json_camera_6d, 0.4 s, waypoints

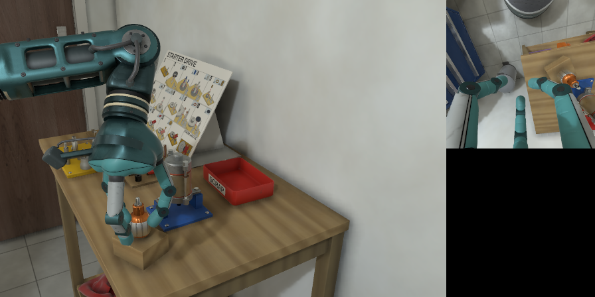R -129 107 586, 2 92 40, 16 -40 90, 39, tips 0 -35 153, 21 12 153, -21 12 153. Base. Camera 494, 2 -92 -39
{"arm": {"position": [-0.129, 0.107, 0.586], "rotation": [-0.986, -0.042, 0.159, 0.162, -0.396, 0.904], "gripper": 0.039, "thumb": [0.000, -0.035, 0.153], "index": [0.021, 0.012, 0.153], "middle": [-0.021, 0.012, 0.153]}, "base": [0.000, 0.000, 0.000]}

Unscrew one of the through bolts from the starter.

{"arm": {"position": [-0.117, 0.079, 0.589], "rotation": [-0.999, 0.010, 0.043, 0.035, -0.401, 0.915], "gripper": 0.021, "thumb": [0.000, -0.026, 0.152], "index": [0.013, 0.008, 0.151], "middle": [-0.013, 0.008, 0.151]}, "base": [0.000, 0.000, 0.000]}
